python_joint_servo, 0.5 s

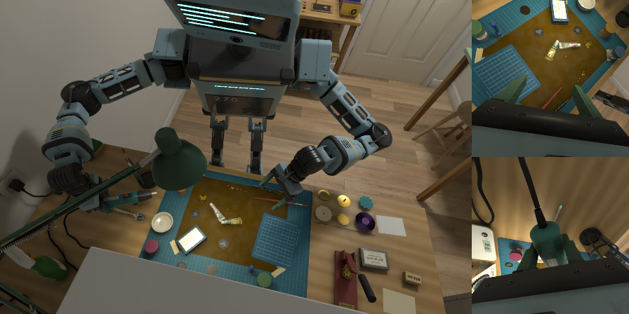R joints 104 62 -78 82 -86 92 90, 527 -424 901, -7 15 -99, -94 -34 2, 45. L joints 78 51 -57 125 -107 70 2, 452 132 901, 21 -51 -84, -89 -46 5, 89. Torso joints 408. Base. Camera 880 13 1760, -56 -1 -83, -6 100 3
right.servo_j([1.818, 1.080, -1.358, 1.436, -1.503, 1.597, 1.568])
right.gripper.move(0.045)
left.servo_j([1.366, 0.896, -0.998, 2.178, -1.864, 1.229, 0.041])
left.gripper.move(0.089)
torso.move(0.408)
base.move(0.000, 0.000, 0.000)

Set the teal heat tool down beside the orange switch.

right.servo_j([1.842, 1.144, -1.388, 1.166, -1.425, 1.666, 1.150])
right.gripper.move(0.035)
left.servo_j([1.411, 1.138, -0.981, 2.075, -1.663, 1.338, -0.210])
torso.move(0.407)
